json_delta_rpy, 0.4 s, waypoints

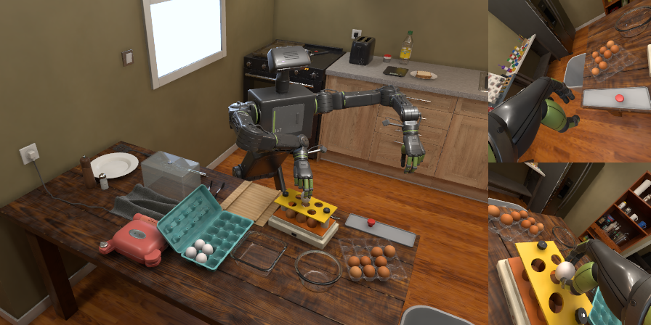R 428 -58 957, 28 -9 -96, 91 -30 29, 33, tips 15 23 124, 24 71 125, 6 71 125, -10 43 56, -22 42 51. L 522 351 1053, 0 0 -100, -95 30 0, 34, tips 15 -22 124, 24 -71 125, 6 -71 125, -10 -40 66, -21 -39 60. Base. Camera 1578 -769 1910, -80 30 -52, 35 94 1

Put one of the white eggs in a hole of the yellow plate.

{"right": {"position": {"x": 1.9, "y": 0.9, "z": -12.2}, "grip": 0.20, "thumb": {"thumb_x": 1.2, "thumb_y": 15.8, "thumb_z": -3.7}, "index": {"index_x": -1.0, "index_y": -8.1, "index_z": -1.7}, "middle": {"middle_x": -0.1, "middle_y": -6.0, "middle_z": -2.5}, "ring": {"ring_x": -0.1, "ring_y": 0.2, "ring_z": -0.1}, "little": {"little_x": 1.1, "little_y": -1.6, "little_z": 1.6}}, "left": {"position": {"x": 0.2, "y": 0.8, "z": -0.5}, "rotation": {"roll": 0.1, "pitch": 0.0, "yaw": -0.4}, "thumb": {"thumb_x": -0.1, "thumb_y": 0.8, "thumb_z": -0.4}, "index": {"index_x": 0.0, "index_y": 0.2, "index_z": 0.0}, "middle": {"middle_x": -0.7, "middle_y": -0.5, "middle_z": 0.6}, "ring": {"ring_x": -0.1, "ring_y": 0.1, "ring_z": -0.9}, "little": {"little_x": -0.2, "little_y": 0.2, "little_z": -1.6}}, "base": {"forward": 0.1, "left": 0.0, "turn_left": 0.0}}
